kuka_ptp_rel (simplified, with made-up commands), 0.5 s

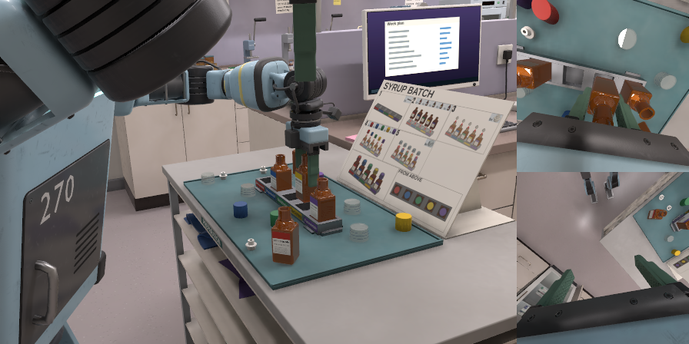R joints 126 18 -73 84 -69 115 -106, 426 -74 401, 0 0 -100, 0 100 0, 110. L joints 81 71 -68 107 -97 93 62, 426 408 101, 0 0 -100, 46 -89 0, 42. Torso joints 494. Base. Camera 425 -631 457, -10 95 -31, 100 9 -5

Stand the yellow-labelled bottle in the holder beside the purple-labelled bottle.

L: PTP_REL {A1 -1.68, A2 0.06, A3 -0.63, A4 -0.12, A5 -1.11, A6 -2.02, A7 -0.13}
L: GRIP(32.7)
